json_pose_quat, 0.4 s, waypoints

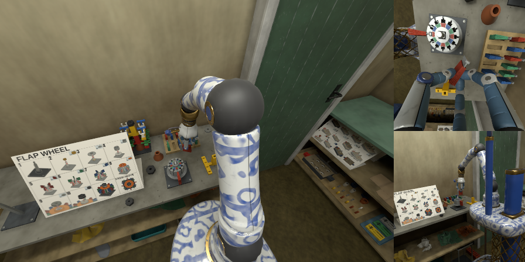R 479 33 169, 2 9 -100, 91 -41 -2, 7, tips 0 -16 146, 7 6 144, -7 6 143. Base. Camera 17 127 748, 67 -21 -72, -30 -96 0
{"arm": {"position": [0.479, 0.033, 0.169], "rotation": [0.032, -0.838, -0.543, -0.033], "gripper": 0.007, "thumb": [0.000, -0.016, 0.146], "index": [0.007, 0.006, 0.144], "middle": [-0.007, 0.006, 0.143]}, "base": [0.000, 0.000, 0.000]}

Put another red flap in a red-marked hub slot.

{"arm": {"position": [0.438, 0.040, 0.156], "rotation": [0.064, -0.692, -0.719, -0.024], "gripper": 0.000, "thumb": [0.000, -0.001, 0.138], "index": [0.001, -0.006, 0.138], "middle": [-0.003, -0.005, 0.139]}}
